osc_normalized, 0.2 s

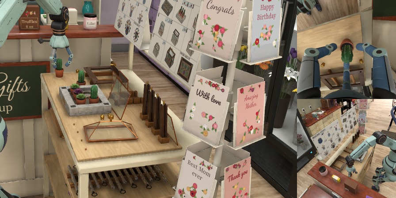R 352 467 931, 0 0 -100, 70 72 1, 56, tips 0 -36 147, 31 18 146, -31 18 146. Base. Camera 3 -1603 1617, 35 86 -38, 93 -35 7

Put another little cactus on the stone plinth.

[-0.001, 0.000, -0.112, 0.000, 0.000, 0.000, 0.21, 0.000, 0.000, 0.000, 0.000, 0.000, 0.000, 0.000, 0.000, 0.000, 0.000, 0.000, 0.000]
